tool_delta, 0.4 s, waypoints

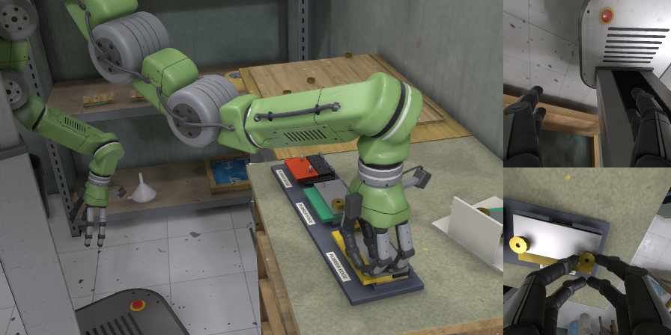R 156 540 630, 0 100 0, 49 0 -87, 21, tips 18 -19 147, 18 19 147, -18 7 144, -18 -9 143. L -524 913 1255, -36 91 -22, 53 0 -85, 126, tips 18 74 147, 18 -74 147, -18 -74 147, -18 74 147. Base. Camera 1465, -3 50 86, 100 5 0

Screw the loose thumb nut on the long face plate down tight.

R505513498500500413507t500497500i500504499m500512502r500489502 L500500500500500500500 B500500500
